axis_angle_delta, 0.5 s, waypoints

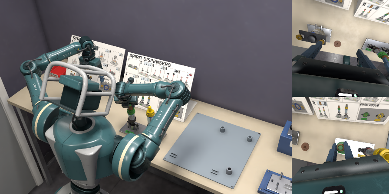R 426 72 1055, 48 19 -86, 37 -93 0, 22. L 466 333 1122, 0 0 -100, 0 -100 0, 110. Base. Camera -631 -781 2175, 64 45 -62, 53 -85 -7

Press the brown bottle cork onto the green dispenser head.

right position: 0.0 0.0 0.5; rotation: -0.48 0.88 0.08 1.2; gripper: 1.2
left position: 0.1 0.0 0.0; rotation: -0.21 0.98 0.01 0.1
